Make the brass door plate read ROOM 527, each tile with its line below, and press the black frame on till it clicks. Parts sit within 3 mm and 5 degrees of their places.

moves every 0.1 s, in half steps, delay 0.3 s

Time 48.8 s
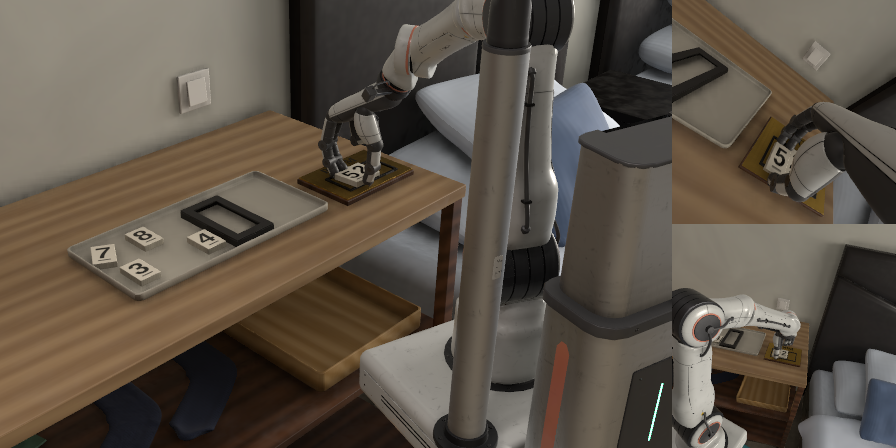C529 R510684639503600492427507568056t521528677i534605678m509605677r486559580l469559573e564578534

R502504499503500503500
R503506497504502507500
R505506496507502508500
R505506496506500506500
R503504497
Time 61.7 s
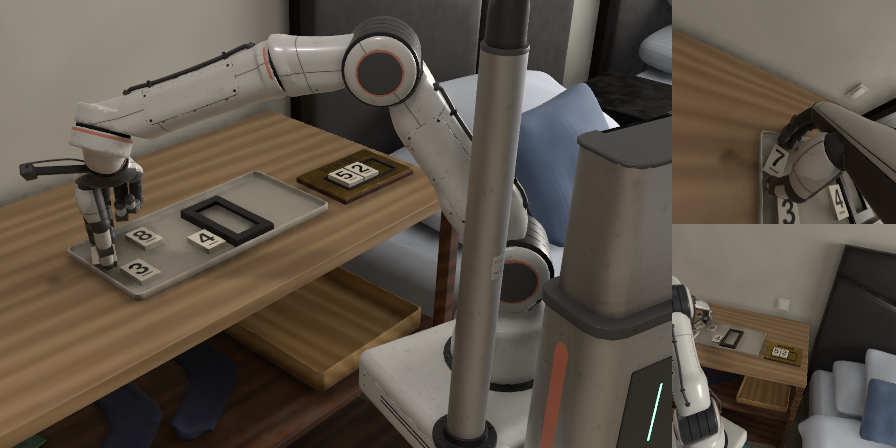C529 R404686569500600500469500595065t521523677i533609678m509610678r486557593l469555585e517592530

R502498499i501501500
Rm501501500
hold
hold
hold
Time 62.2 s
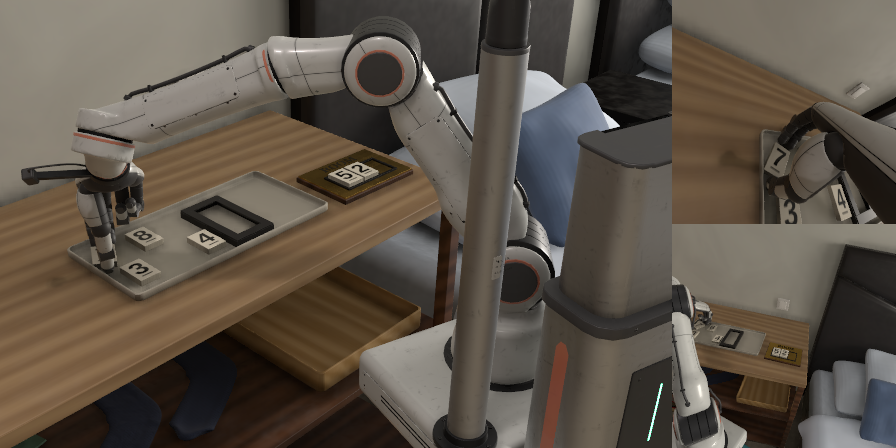C529 R404687569500600500469500595065t521523677i534609678m509610678r486557593l469555585e517592530

hold
R502490499
R502480499
R502478499
R502484499
R502488499
R502490499
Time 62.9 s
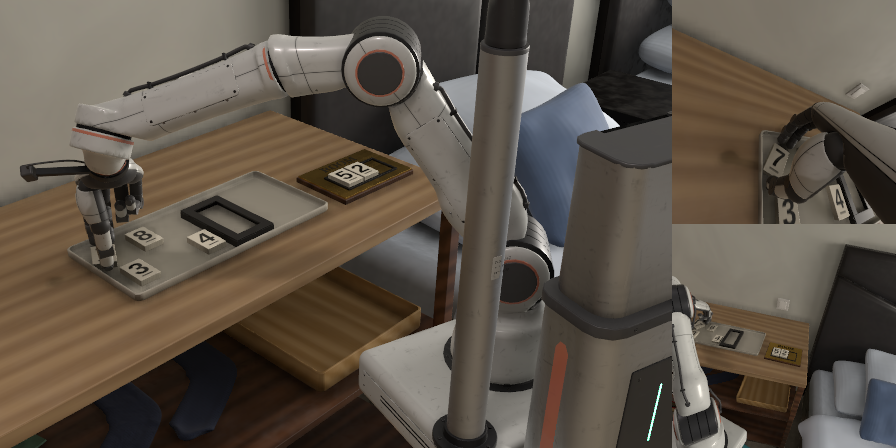C529 R404684569500600500469500595065t521523677i534609678m509610678r486557593l469555585e518592530

R502492499
hold
hold
hold
hold
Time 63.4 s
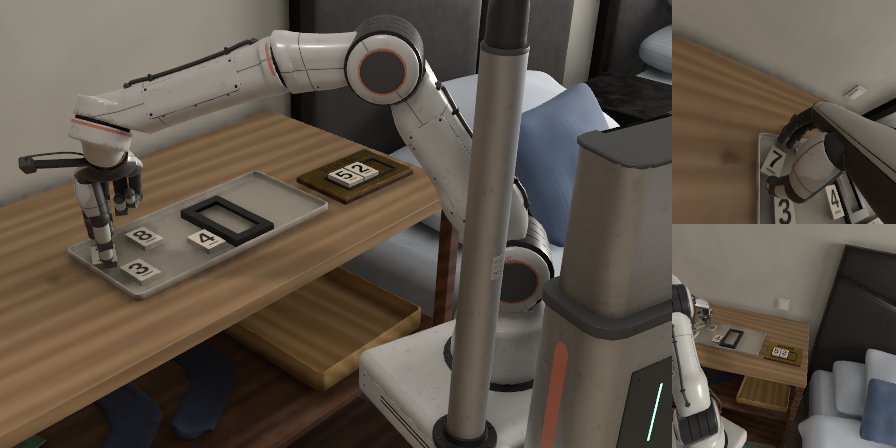C529 R404682569500600500469500595065t521523677i534609678m509610678r486557593l469555585e518592530

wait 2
R502500499
R502504499
R502508499
R503510501
R503510501
R502508499
R504508499
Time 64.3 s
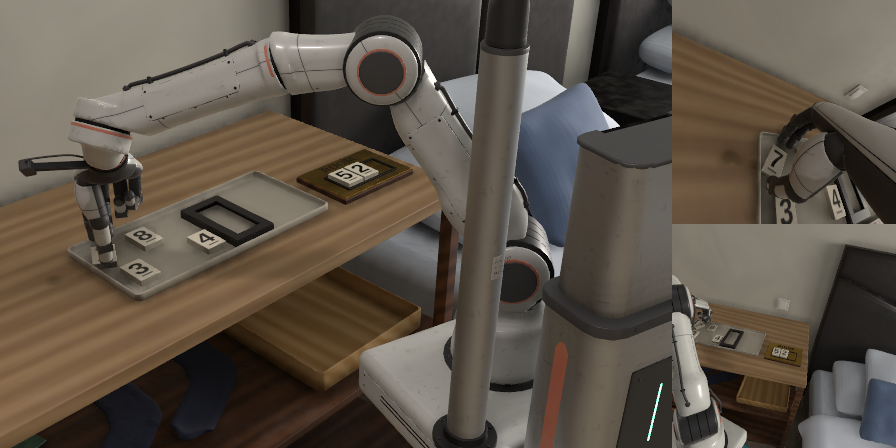C529 R404684569500600500469500595065t521523677i534609678m509610678r486557593l469555585e518592530

R504510499
R502510499
R502508499
R502498499
Rm499500500
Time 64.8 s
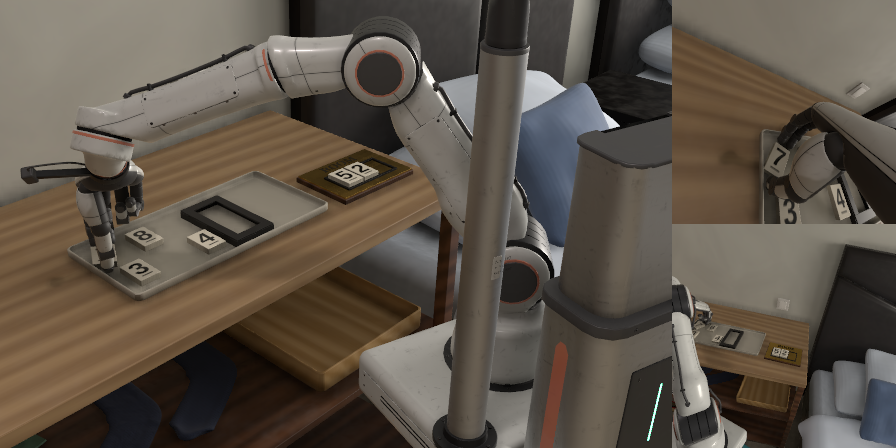C529 R404687569500600500469500595065t521523677i534609678m509610678r486557593l469555585e517592530

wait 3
Ri499500500
R503496501
R503488501
R502480499
R502480499
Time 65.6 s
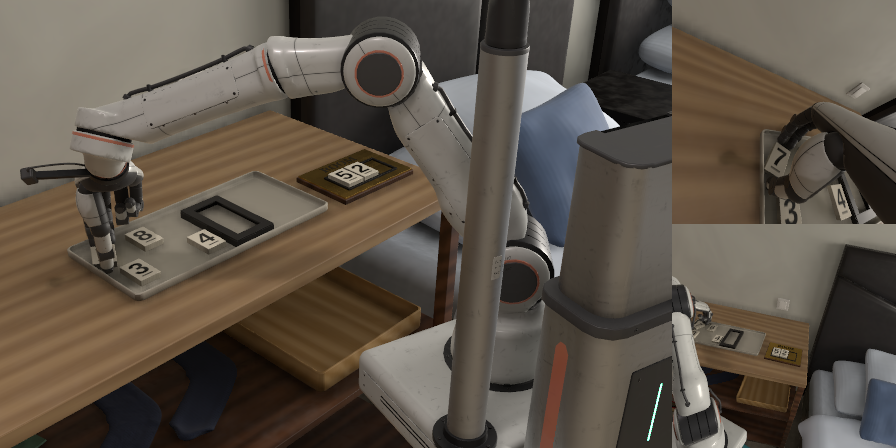C529 R404687569500600500469500595065t521523677i534609678m508610678r486557593l469555585e517593530

R502484499
R502486499
R502488499
hold
hold
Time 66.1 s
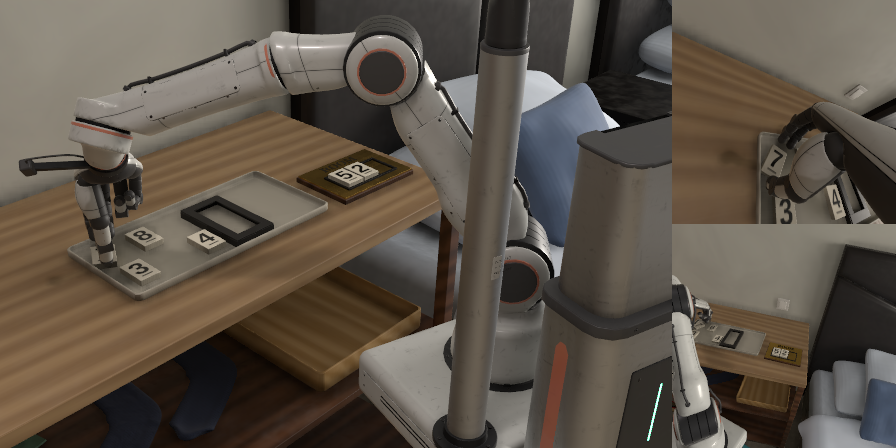C529 R404683569500600500469500595065t521523677i533609678m508610678r486557593l469555585e518592530

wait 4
R503500501
R503506501
R502510499
R502510499
R502508499
R502508499
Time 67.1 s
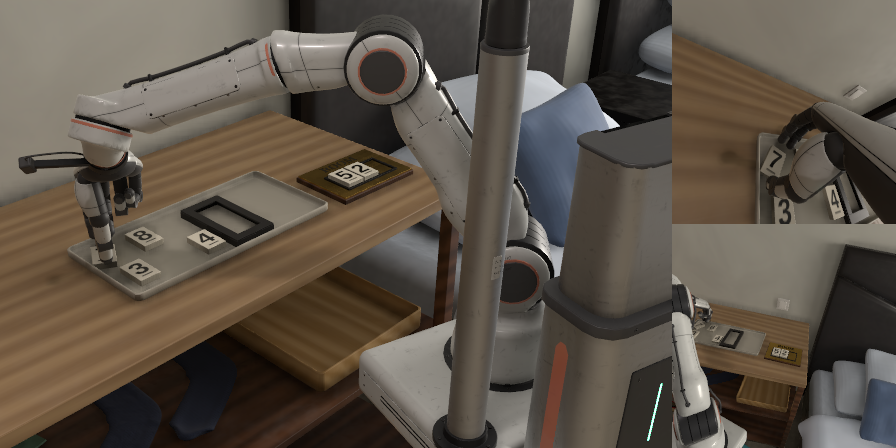C529 R404683569500600500469500595065t521523677i533609678m508610678r486557593l469555585e518592530

R504510499
R504510499
R503508501
R503508501
R502510499i501501500
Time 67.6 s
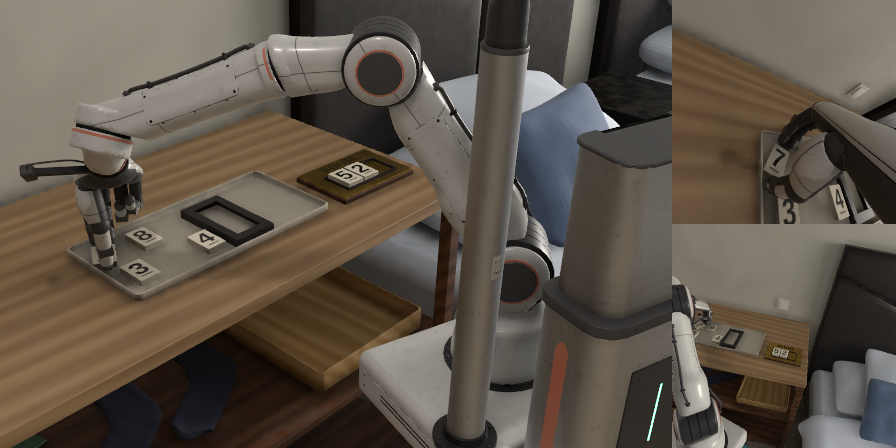C529 R404686569500600500469500595065t521523677i533609678m508610678r486557593l469555585e517592530

R502498499m501500500
Ri501502501
hold
hold
hold
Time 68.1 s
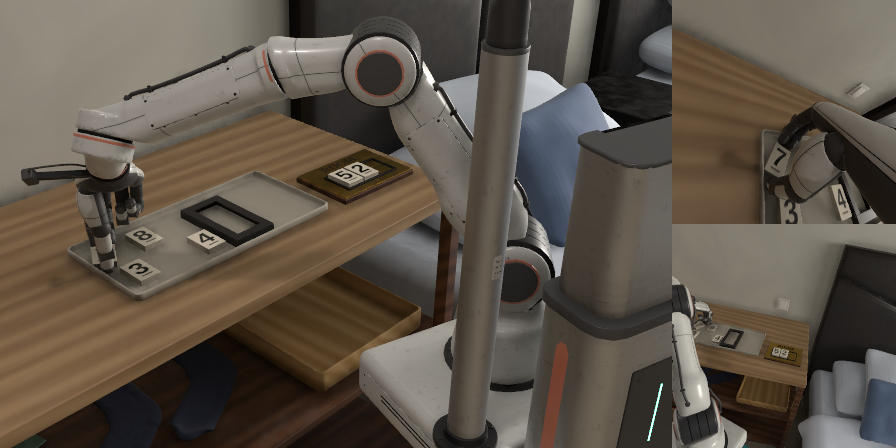C529 R404687569500600500469500595065t521523677i534610678m509610678r486557593l469555585e517593530

hold
R502490499
R502482499
R502478499
R503482501i500499500
R503486501
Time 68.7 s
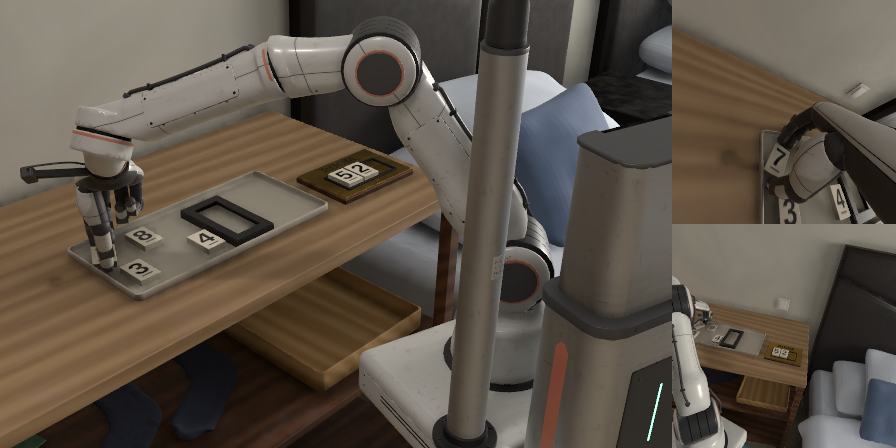C529 R404686569500600500469500595065t521523677i534610678m509610678r486557593l469555585e517592530

R502490499
R502494499
hold
hold
hold
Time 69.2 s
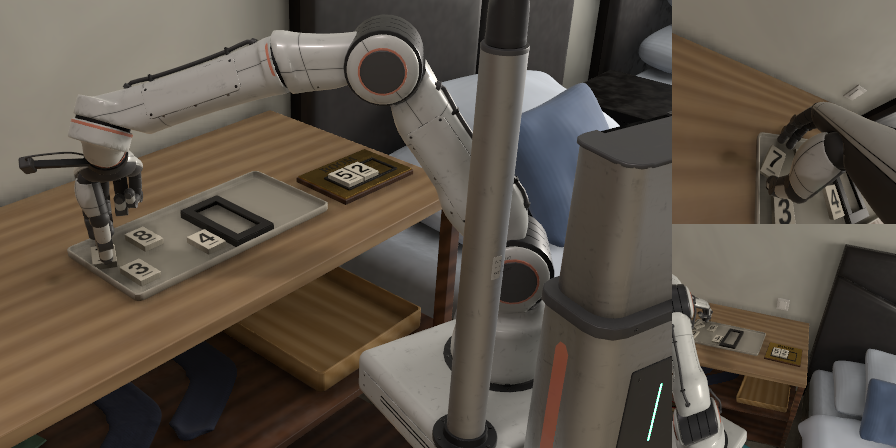C529 R404682569500600500469500595065t521523677i534609678m509610678r486557593l469555585e518592530

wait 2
R502500499
R502504499
R502508499
R502508499
R502508499
R502508499
R502510499
R503510501
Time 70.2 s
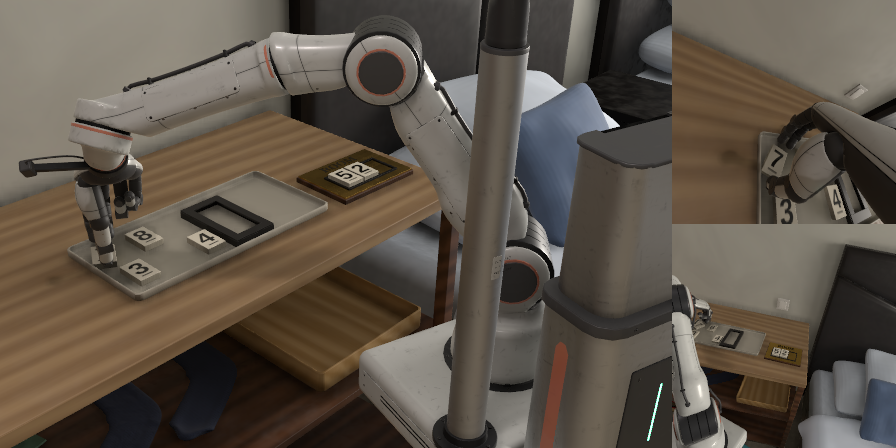C529 R404684569500600500469500595065t521523677i534609678m509610678r486557593l469555585e518592530

R504508501
R504508499
R504508499
R502498499
Ri500501500
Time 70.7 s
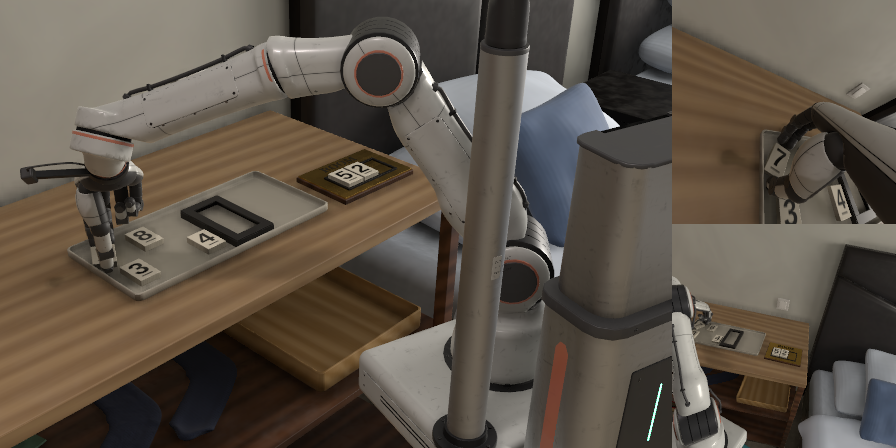C529 R404687569500600500469500595065t521523677i534609678m509610678r486557593l469555585e517592530

hold
hold
hold
hold
R504490501
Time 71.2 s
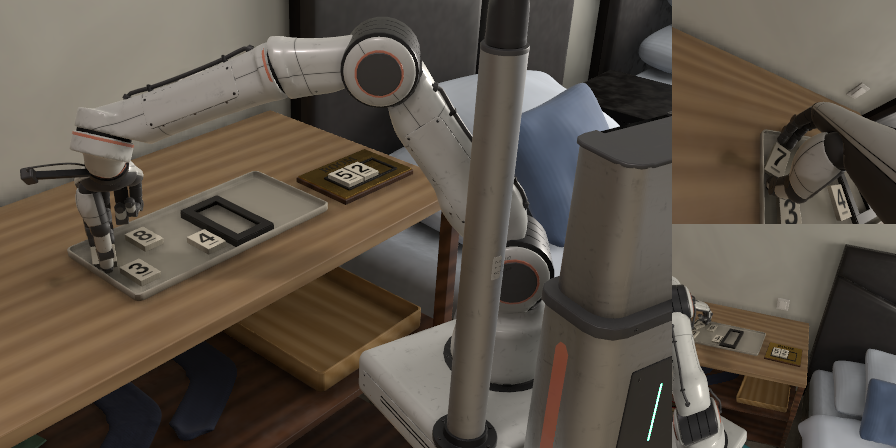C529 R404687569500600500469500595065t521523677i534610678m509610678r486557593l469555585e517593530

R503482501
R502478499
R502482499
R502488499
R502490499
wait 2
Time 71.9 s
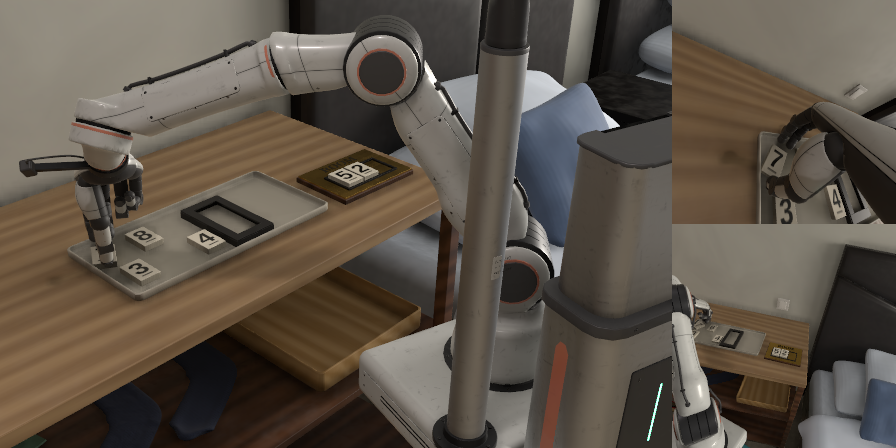C529 R404683569500600500469500595065t521523677i534610678m509610678r486557593l469555585e518592530

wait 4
R502500499
R502504499
R502508499
R502510499
R503508501
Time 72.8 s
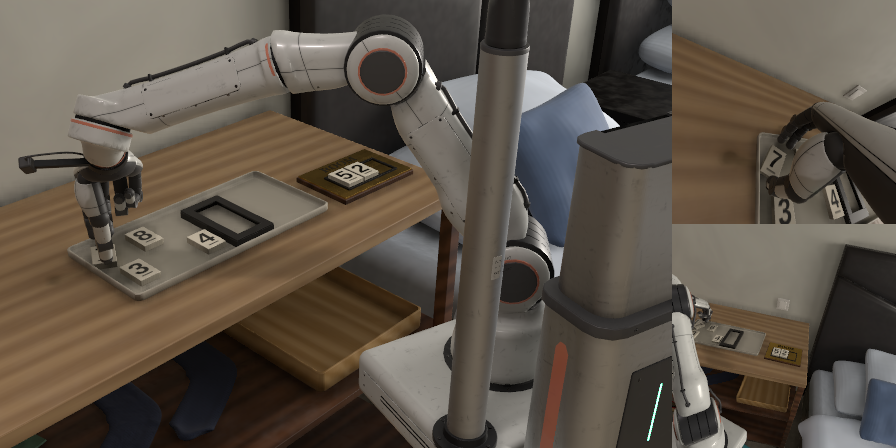C529 R404683569500600500469500595065t521523677i534610678m509610678r486557593l469555585e518592530

R503508501
R502508499
R502510499
R502510499
R504508501
